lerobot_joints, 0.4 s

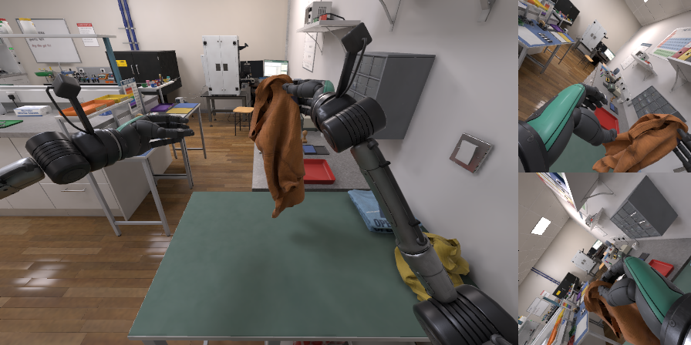R joints 46 16 -26 117 -1 -65 120, 589 -64 1368, 71 70 0, 70 -71 0, 0, tips 16 45 122, 21 59 126, 5 57 125, -12 52 122, -27 55 109. L joints 57 72 -50 117 47 -22 122, 559 168 1288, 41 -90 -14, -91 -42 1, 55, tips 15 -12 124, 21 -81 125, 4 -82 125, -12 -82 121, -28 -84 109. Torso joints 367. Base. Head 0 30. Camera 102 0 1448, 85 0 -52, 0 -100 0
{"right_j1.pos": 45.8, "right_j2.pos": 16.4, "right_j3.pos": -26.3, "right_j4.pos": 116.5, "right_j5.pos": -1.3, "right_j6.pos": -65.4, "right_j7.pos": 119.6, "right_grip.pos": 0, "right_thumb_x.pos": 16.5, "right_thumb_y.pos": 44.6, "right_thumb_z.pos": 121.8, "right_index_x.pos": 20.6, "right_index_y.pos": 59.1, "right_index_z.pos": 125.8, "right_middle_x.pos": 4.6, "right_middle_y.pos": 57.3, "right_middle_z.pos": 124.6, "right_ring_x.pos": -12.4, "right_ring_y.pos": 52.4, "right_ring_z.pos": 121.9, "right_little_x.pos": -27.3, "right_little_y.pos": 54.6, "right_little_z.pos": 109.2, "left_j1.pos": 57.2, "left_j2.pos": 72.0, "left_j3.pos": -50.0, "left_j4.pos": 117.5, "left_j5.pos": 46.7, "left_j6.pos": -22.1, "left_j7.pos": 122.4, "left_grip.pos": 57, "left_thumb_x.pos": 14.8, "left_thumb_y.pos": -11.7, "left_thumb_z.pos": 124.1, "left_index_x.pos": 21.1, "left_index_y.pos": -81.3, "left_index_z.pos": 125.0, "left_middle_x.pos": 3.8, "left_middle_y.pos": -81.5, "left_middle_z.pos": 125.0, "left_ring_x.pos": -12.3, "left_ring_y.pos": -82.2, "left_ring_z.pos": 121.3, "left_little_x.pos": -27.8, "left_little_y.pos": -84.4, "left_little_z.pos": 109.3, "t1.pos": 367.4, "forward.pos": 0.0, "left.pos": 0.0, "turn_left.pos": 0.0, "pan.pos": 0.0, "tilt.pos": 30.1}

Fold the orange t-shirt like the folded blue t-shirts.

{"right_j1.pos": 45.7, "right_j2.pos": 16.4, "right_j3.pos": -26.2, "right_j4.pos": 116.6, "right_j5.pos": -1.2, "right_j6.pos": -65.4, "right_j7.pos": 119.6, "right_grip.pos": 0, "right_thumb_x.pos": 18.0, "right_thumb_y.pos": 61.0, "right_thumb_z.pos": 114.3, "right_index_x.pos": 20.0, "right_index_y.pos": 44.3, "right_index_z.pos": 120.3, "right_middle_x.pos": 4.1, "right_middle_y.pos": 52.4, "right_middle_z.pos": 122.6, "right_ring_x.pos": -12.4, "right_ring_y.pos": 52.8, "right_ring_z.pos": 121.1, "right_little_x.pos": -27.2, "right_little_y.pos": 55.3, "right_little_z.pos": 109.2, "left_j1.pos": 52.3, "left_j2.pos": 69.2, "left_j3.pos": -46.0, "left_j4.pos": 121.2, "left_j5.pos": 34.5, "left_j6.pos": -28.0, "left_j7.pos": 132.1, "left_grip.pos": 52, "left_thumb_x.pos": 14.8, "left_thumb_y.pos": -15.7, "left_thumb_z.pos": 124.1, "left_index_x.pos": 21.1, "left_index_y.pos": -78.3, "left_index_z.pos": 125.0, "left_middle_x.pos": 3.8, "left_middle_y.pos": -78.5, "left_middle_z.pos": 125.0, "left_ring_x.pos": -12.3, "left_ring_y.pos": -79.2, "left_ring_z.pos": 121.3, "left_little_x.pos": -27.8, "left_little_y.pos": -81.3, "left_little_z.pos": 109.3, "t1.pos": 367.4, "forward.pos": 0.1, "left.pos": -0.1, "turn_left.pos": 0.0, "pan.pos": 0.0, "tilt.pos": 30.1}
